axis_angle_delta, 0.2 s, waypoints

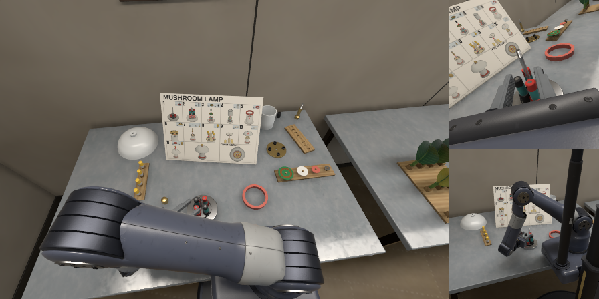R 267 229 103, 63 -76 -16, -77 -63 -3, 35. Base. Head -7 53. Camera 14 147 749, 60 -7 -80, -12 -99 0

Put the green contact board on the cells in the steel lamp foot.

position: 3.4 -2.6 2.7; rotation: 0.99 0.09 -0.14 7.2; gripper: 7.5
base: 0.1 0.0 -0.1
head: -0.6 -0.7
